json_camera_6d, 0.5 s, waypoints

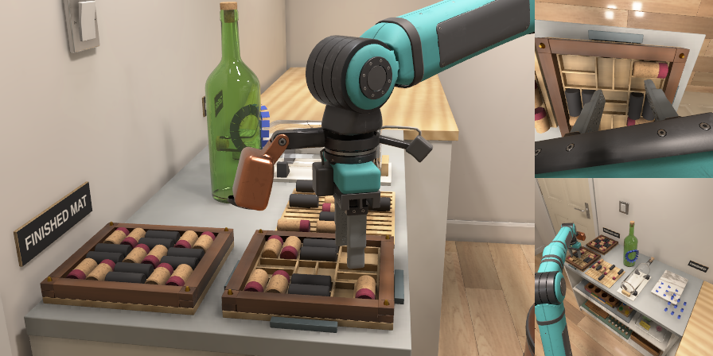R 106 89 797, 3 95 32, 11 31 -94, 57. Camera 405, -3 -95 -32
{"arm": {"position": [0.106, 0.089, 0.797], "rotation": [0.993, -0.067, 0.093, 0.109, 0.312, -0.944], "gripper": 0.057}}

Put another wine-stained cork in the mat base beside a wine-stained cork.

{"arm": {"position": [0.051, 0.042, 0.930], "rotation": [0.447, -0.294, 0.845, 0.894, 0.114, -0.433], "gripper": 0.057}}
